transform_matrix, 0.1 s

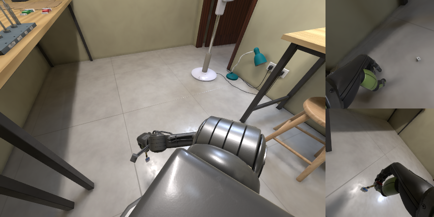R 336 -279 336, -1 -1 -100, 97 -26 0, 3, tips 15 36 124, 23 55 125, 6 54 126, -10 43 56, -22 42 51. L 262 386 78, 1 -1 -100, -59 -81 0, 14, tips 15 -27 124, 15 -67 125, 6 -44 74, -10 -40 66, -21 -39 60. Base. Head -54 46. Camera 66 -66 986, 41 -57 -72, -81 -58 0
right matrix: 0.256 0.967 -0.006 0.336 0.967 -0.256 -0.013 -0.279 -0.014 -0.002 -1.000 0.336; gripper: 0.003; thumb: 0.015 0.036 0.124; index: 0.023 0.055 0.125; middle: 0.006 0.054 0.126; ring: -0.010 0.043 0.056; little: -0.022 0.042 0.051
left matrix: 0.810 -0.586 0.006 0.262 -0.586 -0.810 -0.007 0.386 0.009 0.002 -1.000 0.078; gripper: 0.014; thumb: 0.015 -0.027 0.124; index: 0.015 -0.067 0.125; middle: 0.006 -0.044 0.074; ring: -0.010 -0.040 0.066; little: -0.021 -0.039 0.060
base: 0.000 0.000 0.000
head: -0.950 0.799

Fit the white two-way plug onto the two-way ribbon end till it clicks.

right matrix: 0.256 0.967 -0.006 0.336 0.966 -0.256 -0.014 -0.279 -0.015 -0.002 -1.000 0.336; gripper: 0.000; thumb: 0.016 0.050 0.120; index: 0.022 0.049 0.123; middle: 0.006 0.046 0.121
left index: 0.015 -0.066 0.125; middle: 0.006 -0.044 0.075; little: -0.021 -0.040 0.059
base: 0.001 0.000 -0.007
